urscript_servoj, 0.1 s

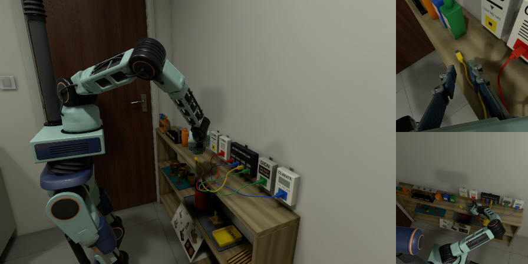R joints 55 69 45 105 13 24 68, 543 36 91, 27 69 -67, 93 -37 0, 28. Torso joints 427. Base. Camera 113 -924 501, 39 88 -28, 91 -41 0
servoj([0.9649, 1.2025, 0.7886, 1.8351, 0.2276, 0.4251, 1.1845])
rq_move(204)
set_torso([0.427])
set_base([0.000, 0.000, 0.0000])

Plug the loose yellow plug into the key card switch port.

servoj([0.9286, 1.2513, 0.7663, 1.7900, 0.2074, 0.4424, 1.1577])
